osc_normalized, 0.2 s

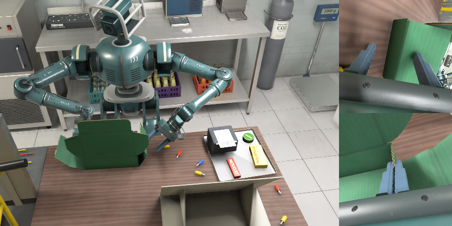R 485 -174 58, 88 0 -47, 0 -100 0, 2. L 462 138 76, 28 -74 -62, 1 -64 77, 68. Base. Camera 1497 157 1132, -77 4 -64, 6 100 0

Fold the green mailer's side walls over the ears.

[0.000, 0.000, 0.000, 0.000, 0.000, 0.000, 1.00, 0.018, -0.156, 0.015, -0.003, -0.018, 0.020, -0.15, 0.000, 0.000, 0.000]
